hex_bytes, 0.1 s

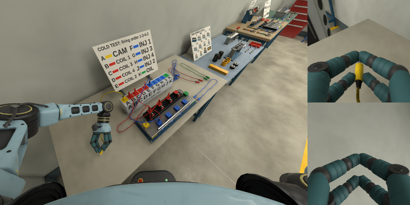R 158 -85 273, -62 -61 49, 71 -71 1, 0, tips 19 -3 129, 19 6 130, -19 5 130, -19 -5 130. L -278 570 135, -2 45 -89, -100 -1 1, 0, tips 19 6 130, 19 -5 130, -19 -12 131, -19 13 131. Base. Head -2 52. Camera 1459, 0 79 61, 100 0 0

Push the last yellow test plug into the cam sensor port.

800800800800800800FFF80080080080080080080080080080080080080E76E7A17FF7277D9FFF800800800800800800800800800800800800800800800800800
